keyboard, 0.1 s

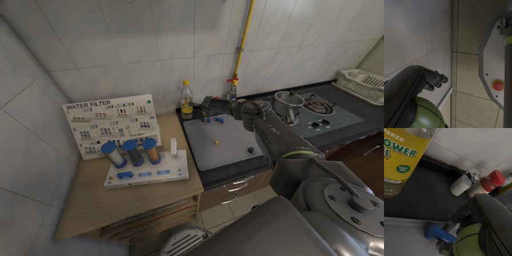R 96 587 681, 1 100 1, 21 -1 98, 5, tips 15 33 125, 15 62 125, 7 44 74, -10 40 66, -21 39 59. L -235 948 -185, 54 61 -59, 69 -71 -10, 96, tips 15 12 123, 21 -106 124, 4 -106 125, -13 -107 122, -28 -104 102. Base. Head -25 45. Camera 1444, 0 71 71, 100 0 0

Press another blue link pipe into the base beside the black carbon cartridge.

R> r6 s1 x5 thumb 1 1 0 index 1 -2 0 little 0 0 -1
